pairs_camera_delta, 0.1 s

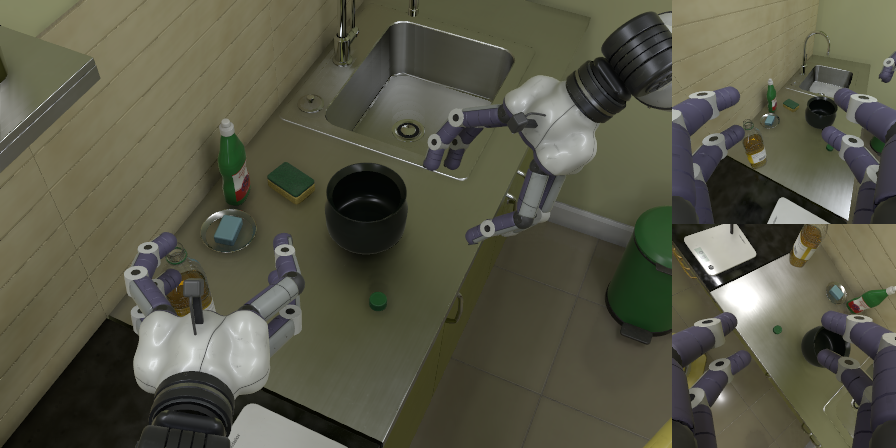R 205 -51 1227, -61 52 60, -43 -85 30, 111, tips 29 -74 234, 29 62 234, -29 62 234, -29 -62 234. L -149 54 1011, 0 -55 84, 100 1 1, 124, tips 29 79 236, 29 -71 235, -29 -71 235, -29 70 235. Camera 1302, -2 -64 -77

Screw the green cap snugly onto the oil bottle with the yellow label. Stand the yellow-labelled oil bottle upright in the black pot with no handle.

R: position x=-17 y=+17 z=+47 rotation rx=+8.3 ry=+0.3 rz=-8.2 grip=-20 thumb thumb_x=+0 thumb_y=+11 thumb_z=+0 index index_x=+0 index_y=-12 index_z=+0 middle middle_x=+0 middle_y=-12 middle_z=+0 ring ring_x=+0 ring_y=+12 ring_z=+0 | L: position x=-21 y=-24 z=+46 rotation rx=+0.5 ry=+0.4 rz=-1.0 grip=+7 thumb thumb_x=+0 thumb_y=+2 thumb_z=-1 index index_x=+0 index_y=-9 index_z=+0 middle middle_x=+0 middle_y=-9 middle_z=+0 ring ring_x=+0 ring_y=+11 ring_z=+0
